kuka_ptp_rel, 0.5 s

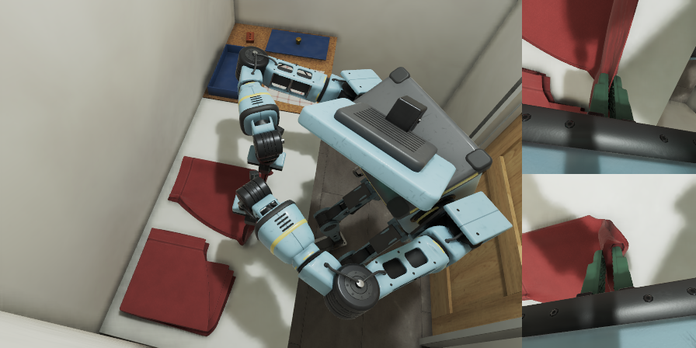R joints 136 42 -96 124 -75 101 28, 389 -201 146, -9 -23 -97, -81 58 -7, 11. L joints 130 8 -91 85 103 -83 -50, 496 -52 145, -3 -15 -99, -81 59 -6, 5. Torso joints 356. Base. Camera 638 330 1059, -21 -48 -85, -92 39 0

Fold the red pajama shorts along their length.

R: PTP_REL {A1 -0.34, A2 -2.38, A3 0.42, A4 -0.67, A5 0.10, A6 -0.25, A7 0.33}
R: GRIP(6.3)
L: PTP_REL {A1 -0.11, A2 2.77, A3 0.14, A4 3.09, A5 -0.33, A6 0.09, A7 1.38}
L: GRIP(0.0)
SET_base({forward 3.5, left -4.0, turn_left -1.00})
